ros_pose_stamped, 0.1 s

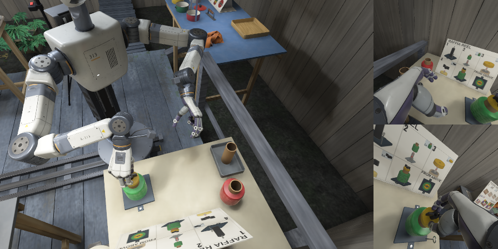R 590 -271 175, 1 0 -100, 59 -80 0, 29, tips 15 25 124, 23 68 126, 7 69 125, -10 41 62, -22 40 57. L 625 -1 229, 8 -72 -69, -99 -11 0, 76, tips 15 -1 124, 23 -92 125, 6 -92 125, -10 -40 66, -22 -39 59. Camera 925 -374 906, -37 48 -80, 76 65 4
right_pose: {position: {x: 0.5897, y: -0.2706, z: 0.1754}, orientation: {x: -0.950, y: -0.313, z: -0.005, w: 0.000}}
right_gripper: {position: 0.0286}
right_thumb: {thumb_x: 0.0146, thumb_y: 0.0251, thumb_z: 0.1242}
right_index: {index_x: 0.0234, index_y: 0.0685, index_z: 0.1256}
right_middle: {middle_x: 0.0068, middle_y: 0.0688, middle_z: 0.1254}
right_ring: {ring_x: -0.0099, ring_y: 0.0407, ring_z: 0.0622}
right_little: {little_x: -0.0216, little_y: 0.0397, little_z: 0.0573}
left_pose: {position: {x: 0.6252, y: -0.0011, z: 0.2292}, orientation: {x: 0.687, y: -0.612, z: 0.292, w: 0.262}}
left_gripper: {position: 0.0764}
left_thumb: {thumb_x: 0.0153, thumb_y: -0.0009, thumb_z: 0.1244}
left_index: {index_x: 0.0234, index_y: -0.0923, index_z: 0.1254}
left_middle: {middle_x: 0.0062, middle_y: -0.0924, middle_z: 0.1254}
left_ring: {ring_x: -0.0099, ring_y: -0.0403, ring_z: 0.0662}
left_little: {little_x: -0.0215, little_y: -0.0388, little_z: 0.0595}

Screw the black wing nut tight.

right_pose: {position: {x: 0.5907, y: -0.2706, z: 0.1855}, orientation: {x: -0.950, y: -0.313, z: -0.005, w: 0.000}}
right_gripper: {position: 0.0285}
right_thumb: {thumb_x: 0.0147, thumb_y: 0.0250, thumb_z: 0.1242}
right_index: {index_x: 0.0233, index_y: 0.0688, index_z: 0.1256}
right_middle: {middle_x: 0.0068, middle_y: 0.0695, middle_z: 0.1254}
right_ring: {ring_x: -0.0099, ring_y: 0.0408, ring_z: 0.0642}
right_little: {little_x: -0.0216, little_y: 0.0397, little_z: 0.0588}
left_pose: {position: {x: 0.6252, y: -0.0009, z: 0.2292}, orientation: {x: 0.687, y: -0.612, z: 0.292, w: 0.262}}
left_index: {index_x: 0.0232, index_y: -0.0918, index_z: 0.1253}
left_middle: {middle_x: 0.0062, middle_y: -0.0926, middle_z: 0.1255}
left_ring: {ring_x: -0.0099, ring_y: -0.0400, ring_z: 0.0655}
left_little: {little_x: -0.0210, little_y: -0.0388, little_z: 0.0596}
